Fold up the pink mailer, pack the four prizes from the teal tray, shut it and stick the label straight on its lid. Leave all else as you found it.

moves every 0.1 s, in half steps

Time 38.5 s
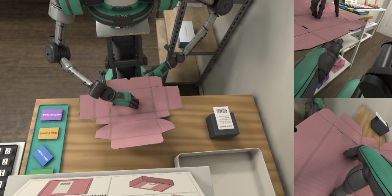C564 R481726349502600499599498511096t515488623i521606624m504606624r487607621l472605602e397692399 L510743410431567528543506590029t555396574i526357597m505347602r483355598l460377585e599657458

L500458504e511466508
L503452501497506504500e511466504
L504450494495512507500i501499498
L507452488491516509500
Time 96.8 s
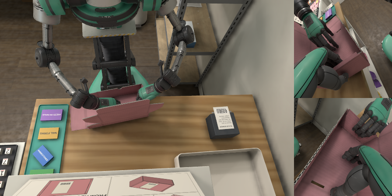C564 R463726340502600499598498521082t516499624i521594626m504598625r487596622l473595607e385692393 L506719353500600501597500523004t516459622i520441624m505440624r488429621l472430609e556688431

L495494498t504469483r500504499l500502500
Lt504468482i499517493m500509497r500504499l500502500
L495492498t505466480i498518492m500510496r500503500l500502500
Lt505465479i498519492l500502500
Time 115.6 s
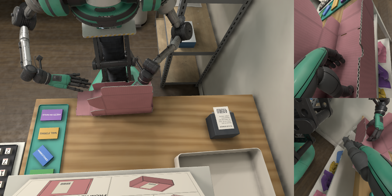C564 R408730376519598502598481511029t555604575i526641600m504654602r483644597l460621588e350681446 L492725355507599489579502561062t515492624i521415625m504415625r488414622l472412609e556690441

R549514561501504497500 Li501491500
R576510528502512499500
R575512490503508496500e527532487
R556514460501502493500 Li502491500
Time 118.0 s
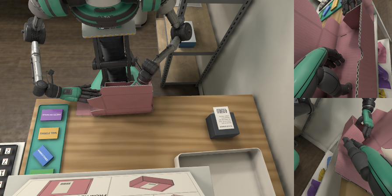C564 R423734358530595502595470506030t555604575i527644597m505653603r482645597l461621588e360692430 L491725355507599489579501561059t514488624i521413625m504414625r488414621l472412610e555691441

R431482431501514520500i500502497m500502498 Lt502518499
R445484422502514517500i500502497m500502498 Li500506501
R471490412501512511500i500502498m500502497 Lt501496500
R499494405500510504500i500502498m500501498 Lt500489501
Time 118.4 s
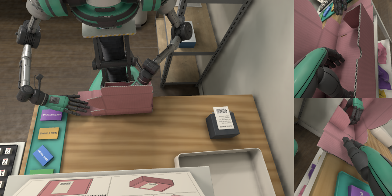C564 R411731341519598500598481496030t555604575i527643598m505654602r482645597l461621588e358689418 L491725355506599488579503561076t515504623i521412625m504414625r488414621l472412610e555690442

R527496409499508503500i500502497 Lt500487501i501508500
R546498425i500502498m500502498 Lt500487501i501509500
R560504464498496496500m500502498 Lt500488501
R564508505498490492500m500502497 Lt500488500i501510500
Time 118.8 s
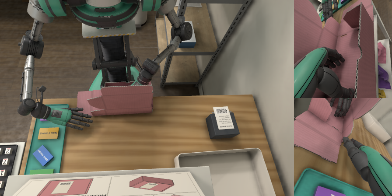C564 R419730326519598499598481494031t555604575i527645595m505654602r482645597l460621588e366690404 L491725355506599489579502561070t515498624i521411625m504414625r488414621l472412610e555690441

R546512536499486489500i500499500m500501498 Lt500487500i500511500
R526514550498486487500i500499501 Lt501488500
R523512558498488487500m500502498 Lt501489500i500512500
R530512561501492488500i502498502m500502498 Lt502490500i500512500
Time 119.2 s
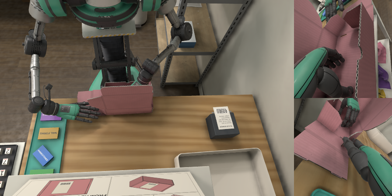C564 R427733336528596501596472503030t555604575i525645596m505653603r482645597l460621588e367693410 L491725355507599489579502561064t514492624i521412625m504414625r488414621l472412610e555691441

R540514561501498488500m500502497 Li500513500
R551516555501504488500i503499501m500502498
R559516545500506491500i500501500m502500500 Lt503492501i500513500
R564516531500508491500m501501498 Lt503494501i500513500
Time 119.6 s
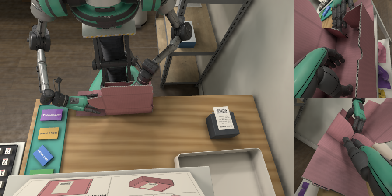C564 R437736348536593500593464501030t555604575i528643597m504654602r482645597l460621588e368696421 L491725355507599489579502561060t514489624i521414625m504414625r488414621l472412610e555691441

R562516519499510494500m501501498
R559514512501510497500i501498502m500500499 Lt503496500
R555512509500510500500i502497503 Lt503497500
R554510505500508500500m500499501l498502497 Li500508500
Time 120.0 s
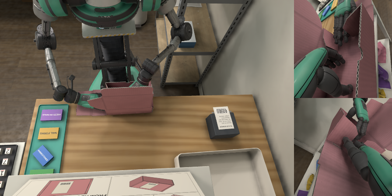C564 R450738351539592497592461493029t555604575i526642598m505654601r482645598l462621588e374699425 L491725355507599489579501561058t514489625i521417625m504414625r488414621l472412610e555691441

R534506501500506500500t499501500i501501498 Lt503498500
R507502497500502500500i500502498l498502496 Li500507500
R474496488502492504500t500500499 Lt503499500
R448490479501484506500t501500499l497503495e483490468 Lt504500500
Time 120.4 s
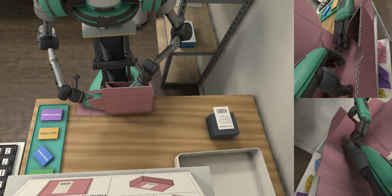C564 R452739351538592497592462494029t554604575i527644597m505653602r482645598l462621588e375700424 L491725355507599489579502561058t514489624i521417626m504414625r488414621l472412610e555691441

R437488470500484504500l497503495 Li500506500
R438490468502486504500t501500500l497502495 Lt504501500
R439490470501492502500l496502495 Li500505500
R438490477501496502500l496502495 Lt504502500
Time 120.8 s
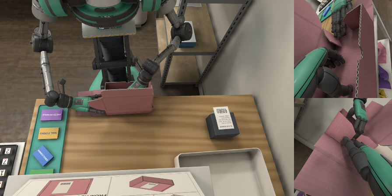C564 R439736346536593501593464504029t556604574i527644597m505653602r483645598l459622587e370697418 L491725355507599489579502561059t515489624i521417625m504414625r488414621l472412610e555691441

R438490486l500500499 Lt504502501i500504500
R444490489l501500500 Lt504503501
R466494494l501500500 Li500503500
Rl501500500 Lt504504500i500503500
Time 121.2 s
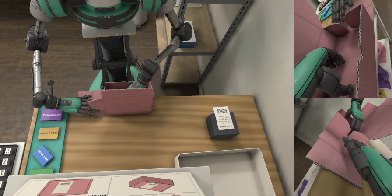C564 R427734344536593501593464504029t556604574i527644597m505653602r482645598l460620588e366694417 L491725355507599489579501561059t515489625i521417625m504414625r488414621l472412610e555691441

R499500498 Li500502500
Lt504505500i500501500
hold
R499502507502502499500 Lt504506500
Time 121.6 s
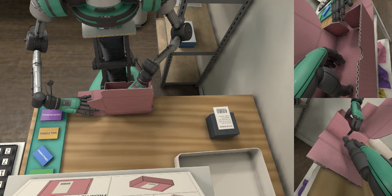C564 R427734344536593502593464504029t556604574i527644597m505653602r482645598l461619590e366694417 L491725355507599489579501561059t515489624i521417625m504414625r488414621l472412610e555691441

R479502548506508504500 Li500500501
R458500593512516507500l499503497 Lt505507500
R451498615515522508500 Li500499501
R450496617518522509500
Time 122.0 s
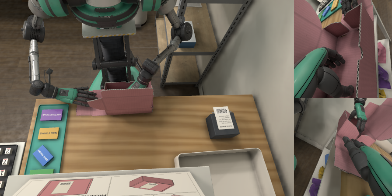C564 R420734361532594505594468491029t556604574i527644597m505653602r482645598l460621588e358690436 L491725355507599489579502561061t516492624i521417626m504414625r488414621l472412610e555691441

R452496616518520509500l500500499e476452625 Lt503505500i500499500
R454502611518520509500e492450622 Li501499500
R457522594515518508500e504456600 Lt502504500i501498500
R459544571512512507500l500503496e511470570 Lt501503500
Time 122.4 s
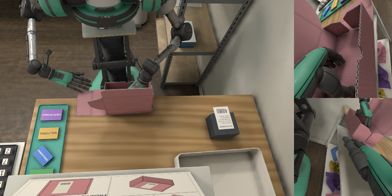C564 R409735385528596511593476474029t555604574i527644597m505653602r482645598l461619590e356680461 L491725355507599489579501561064t518494624i521416625m504414625r488414621l472412610e555691441

R469562528508506503500e512496521 Lt500502500
R481566487l499504495 Li500498500
R491534458 Lt499501501
R496492446498498501500 Lt498501501
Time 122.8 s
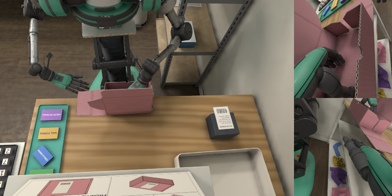C564 R404746385527595513593478471029t555604574i527644597m505653602r482645598l461620589e357682460 L491725355507599489579501561064t517494624i521415625m504414625r488414621l472412610e555690441

R500452458496496500500 Lt498500501i501498501
R502430472493492499500
R511422472489490496500 Lt497500500i501497501
R522424463488490494500 Lt497499500
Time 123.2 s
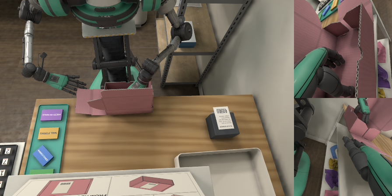C564 R405733377528596509594475477029t555604574i527644597m505652603r482645598l461620588e354681455 L491725355507599489579501561064t517494625i520416626m504414625r488414621l472412610e555690441

R535430457488488494500m499500500 Lt496499499
R546436453488488494500m496503497 Li502497500
R554442452488490494500
R560448453490490494500m497504496 Li503499500
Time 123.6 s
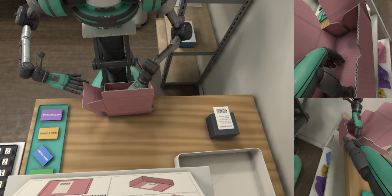C564 R414719368530595503595470488028t555604574i527644597m504652604r482645598l461620588e352683444 L491725355507599489579502562064t514493624i520413626m504414625r488414621l472412610e555690441

R568456456489490492500 Lt499499500
R567464459490492494500m499503497
R543478475494494496500 Li503500500
R515492490496498497500m500502497
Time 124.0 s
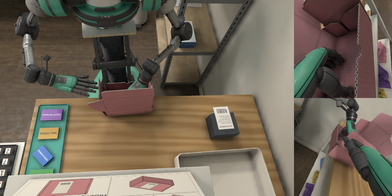C564 R426711360534594500594466496030t555604574i527644597m503655601r482645598l461620588e354687432 L491725355507599489579501562064t515493624i521413625m504414625r488414621l472412610e555690441

Lt498498500
Rm500502497
Rm501499501 Lt498498501i503501501
Rt510493503i499495506m501496505r500499500
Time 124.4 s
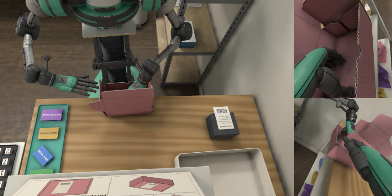C564 R427711360534594499594465496030t555604574i527644597m503655600r482645598l460620588e354687432 L491725355507599489578501562064t515493624i521413625m504414625r488414621l472412610e555690441

Rt522472518i497484515m501485514r501494506l500502497 Li503502501
Rt517442536i496476520m501473519r503487512l503497503
Rt486418545i496469520m500460519r504477517l507493508 Lt498498500
Rt441409533m500471511r504475516l510486512 Li503502500
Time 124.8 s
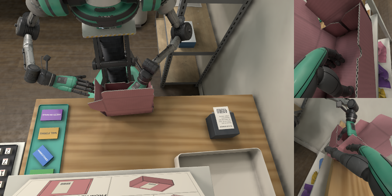C564 R427711360535594499594465496057t574551609i523620617m504626620r485631610l464616593e354687432 L491725355507599489578501562064t515493625i521414626m504414625r488414621l472412610e555690441

Rt444438515i498486507m500480505l508490508
Rt465466500r501487505 Lt498497499
Rt489488497m500495501r501490504l501497502 Li502502500
Rt495496498m500497500r500493502
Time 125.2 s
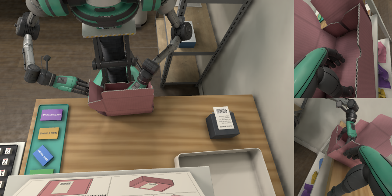C564 R427711360535594499594465496096t519489624i521606624m504606625r487610621l471605601e354687432 L491725355507599489579501562064t514493624i522414625m504414625r488414621l472412610e555690441

Rr500497501l501499501 Lt499496500
Rl501499501 Li501503501
Rm500501500
Lt500496500
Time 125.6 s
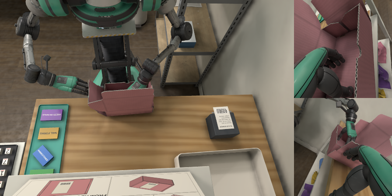C564 R427711360535594499594465496096t516488623i521606624m504605625r487606622l472604602e354687432 L491725355507599489579502562064t514493624i522414625m504414625r488414621l472412610e555690441

Rm500502500 Li501503501
Lt500495500
Rm500502500
Lt500495501i500503500
hold
Lt501496501
Li501504500
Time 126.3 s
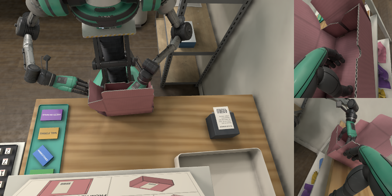C564 R427711360535594499594465496096t516488623i521606624m504606626r487606622l472604602e354687432 L491725355507599489579501561061t513490625i521414625m504414625r488414621l472412610e555690441

Lt502498500
Rm500502500
Lt503499500
hold
Lt503499500
Rm500500499 Lt503500500i500503501
Lt504500500
hold
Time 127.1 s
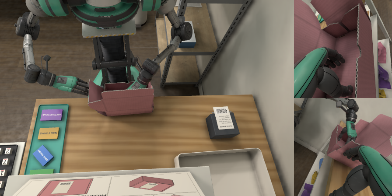C564 R427711360534594499594465496096t516488623i521606624m504606625r487606622l472604602e354687432 L491725355507599489579502561061t514491624i521415626m504414625r488414621l472412610e555690441

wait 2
Lt504501501
Lt505501501
Li500503500
Lt505502500
hold
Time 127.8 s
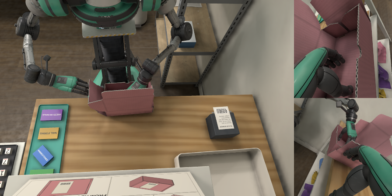C564 R427711360535594499594465496096t516488623i521606624m504606625r487606622l472604602e354687432 L491725355507599489579501561061t514491625i521415625m504414625r488414621l472412610e555690441

R506498495t499505502i500497501m500496500r500496500l500497502
R516488483501496493500t499508503i500498501m500498501r500495500
R525478474499494485500t500513503i500496501m500498500 Lt506502500
R528472471500494482500t500501500m500498500
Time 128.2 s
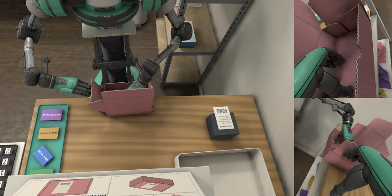C564 R430708356541591500591459499090t515497625i521600626m504603625r487602622l472601604e356688428 L491725355507599489579502561061t515491624i521415625m504414625r488414621l472412610e555690441

R531472472501494484500
R532474474500494487500m500498500 Li500502500
R536478478498496487500t500501500i500503499m500496500r500496500l500497501 Lt504502501
R541482489499496494500t500503500i500502499m500496500r500495500l500496502
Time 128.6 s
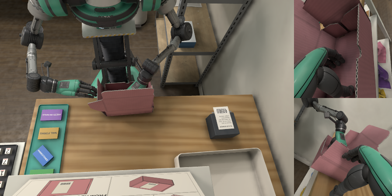C564 R438703352550587501587450503088t515494625i521596627m504598625r488599622l472599605e360691421 L491725355507599489579501561063t517492624i521415625m504414625r488414621l472412610e555690441

R548486499t500507500i500499499m500495500r500495500l500496502
R550488503500498500500t500506499i501497498m500495500r500495500l500495502
R550492503501498502500t500502500m500496500r500495500l500498501 Lt501500500
R552498502501498506500t500502500i501499498l500498501
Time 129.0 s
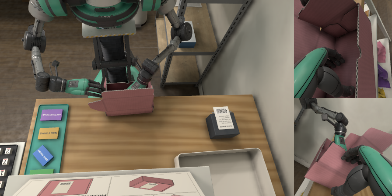C564 R448700352549587503587451504076t515500625i521589626m504593625r488593622l472595607e364692416 L491725355508599489579501561064t517493625i521415625m504414625r488414621l472412610e555690441

R553506503499496512500t500509501i500506500m500496500r500496500l500497501
R550514503498496514500t501526499i499498502m500492500 Lt500499500i500502501
R547522502498496519500t501530497i499494501m500491499
R543530502498496528500t503538490i499482499m500488498r500498500l500498501 Lt499499500
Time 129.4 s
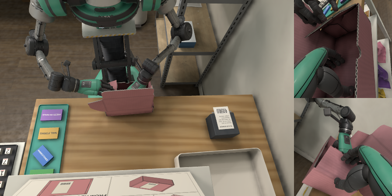C564 R458704353537593503593463508043t516527623i520586627m504584625r488590622l472591608e368693409 L491725355507599489579501561063t517493625i520415626m504414625r488414621l472412610e555690441

R535538499499496534500t499485500i501499498m500501500r500497500l501498501 Lt499499500
R521546497496496538500i501503497 Lt499499500
R507552497496496538500t498473505i501502498m500501501r500493500l500496500
R498564496498498537500t496473503 Lt499499500
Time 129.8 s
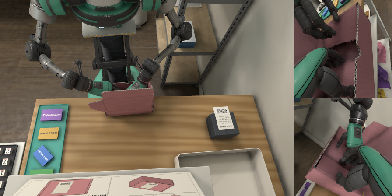C564 R462710353512599501599488511032t518537619i521583625m504584625r488584622l473587609e373691399 L491725355507599489579501561063t516492624i520413626m504414625r488414621l472412610e555690441

R491572495498500532500t497482505i500496501r500497500 Lt499500500i501503500
R486566494t497481506i500495501m500495500r500495500l500495500 Lt498500500
R479554493i500495500m500495500r500495500l500494500 Lt498501500i502505500
R477552493504500500500i500495500m500495500r500495500l500494500 Lt498502500
